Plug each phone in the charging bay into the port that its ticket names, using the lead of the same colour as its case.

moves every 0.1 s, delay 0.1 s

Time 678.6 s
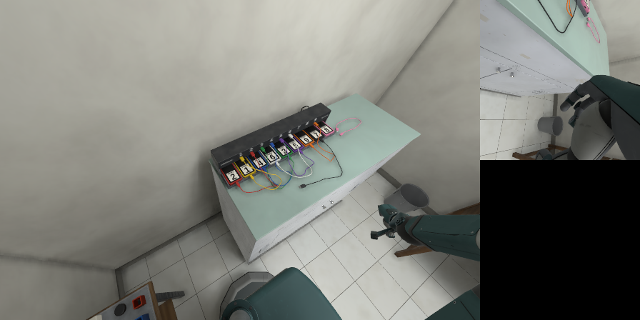C555 R641677300539590481520511597043t515507619i515587620m507544574e587549250 E560555

B481500500
B496500505
B503500516
B506500531
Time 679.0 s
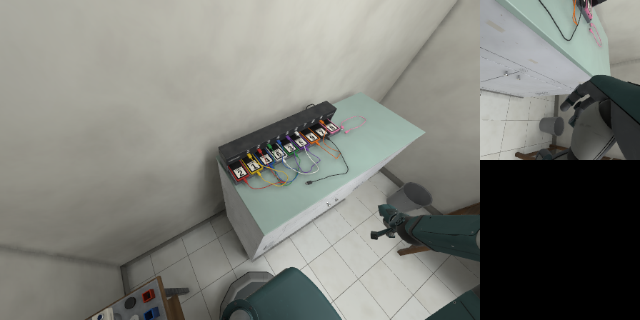C555 R641677299539590481520511597043t515507619i515587620m507544574e586549249 E560555

R498499500 B508500545
B510500557
R500500501 B511501566
B513501572
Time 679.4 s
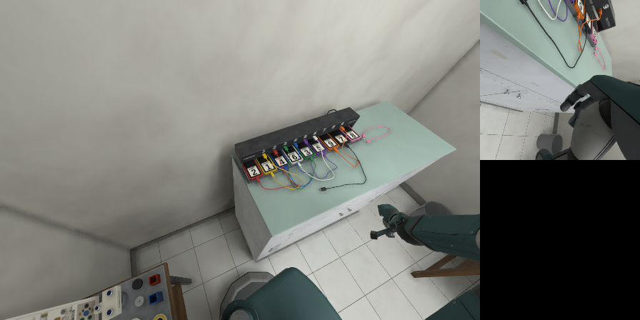C555 R641677300539590481520511597043t515507619i515587620m507544574e586549249 E560555

B513501574
B513501573
B512501570
B511501563
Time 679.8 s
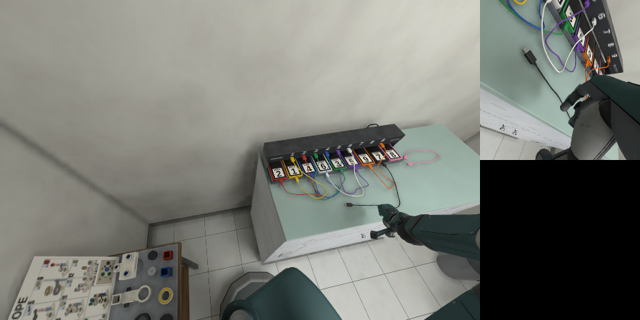C555 R641677300539590481520511597043t515507619i515587620m507544574e587549249 E560555

B509501553
B507500540
B505500526
R500500499 B502500512
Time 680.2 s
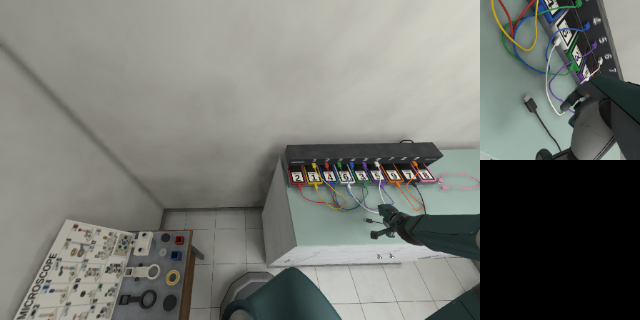C555 R641677300539590481520511597043t515507619i515587620m507544574e587549249 E560555

R501500499
hold
hold
hold
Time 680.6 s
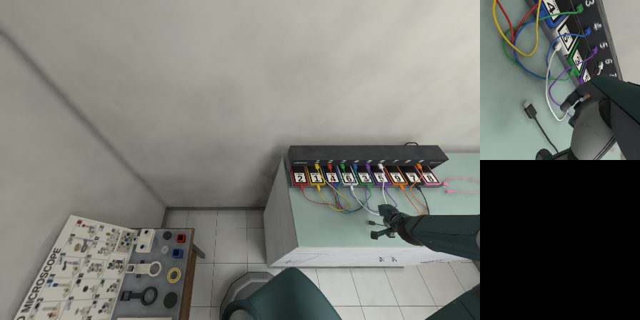C555 R641677299539590481520511597043t515507619i515587620m507544574e587549249 E560555

R502510504502500499500t500502498i500497495
R504521508505501497500t501511489i501488487
R506530511507501496500t501512488i501489489
R506533512507501496500t501509491i501491494
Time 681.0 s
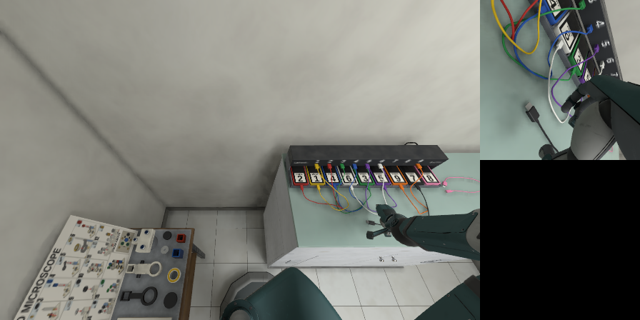C555 R643685303542590486522505597028t516517610i516575609m507544574e591555254 E560555

R503529508505501497500t501507496i501493498
R501522504t501504499i501494500
R500515501
R499511500i501495500
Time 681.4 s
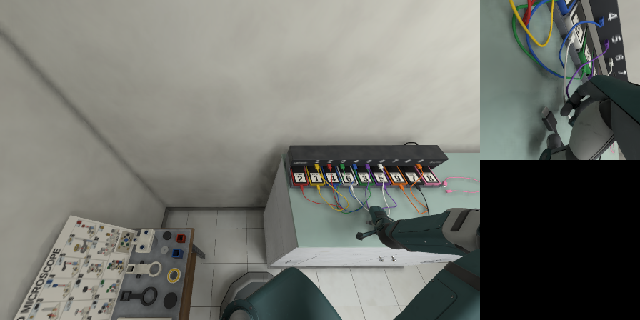C555 R644695305544589489523500597018t517523606i517568608m507544574e596563260 E560555

Rt500501500i501495500
Rt500503500i500495500
R499503499t500504500i500496501
Rt501505500i501496501
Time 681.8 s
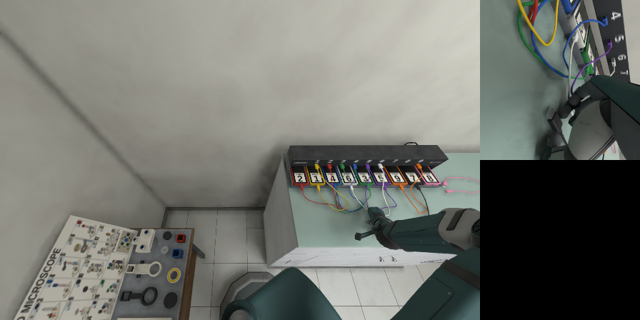C555 R644695305545589490523500597013t517525606i518563607m507544574e596564260 E560555

Rt501504500i501496501
Rt501504500i501496501
Rt500504500i500496501
Rt500504500i500496501
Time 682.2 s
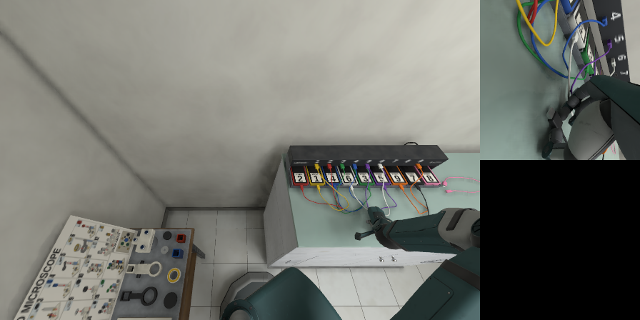C555 R644695306545589490523499597006t517530606i519559607m507544574e596564260 E560555

Rt500501499i500498499
Rt501507496i501493496m500500497
Rt502513493i503488492
R500502498t502514494i503487493m500500497
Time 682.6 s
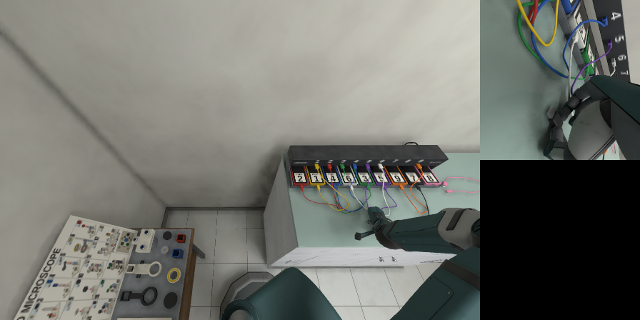C555 R644695306545589490523499597004t518532606i520559607m507544572e596564260 E560555

R500500498t501514493i501485492m500500497
R499497498i497486493m500500497
R500492498t503515492m500500497
R501487497t503512493m500500497
